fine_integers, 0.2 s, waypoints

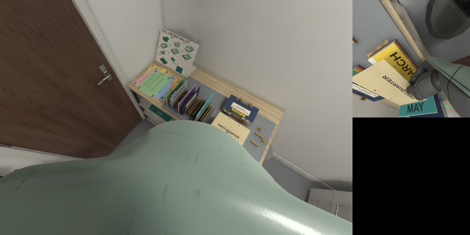R 396 -276 932, 99 -3 -11, -10 25 -96, 0, tips 19 49 148, 22 62 150, 8 54 76, -14 52 68. Base. Camera 90 11 1737, 42 8 -90, 18 -98 0
39644,-27637,93191,-10726,14249,-9958,0,1858,4851,14771,2248,6199,15007,830,5377,7551,-1379,5204,6764,0,0,0

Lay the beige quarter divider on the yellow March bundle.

39384,-27964,92848,-10966,14035,-10098,0,2547,7969,13325,2886,3053,13394,828,5379,7541,-1377,5213,6767,-1,0,4
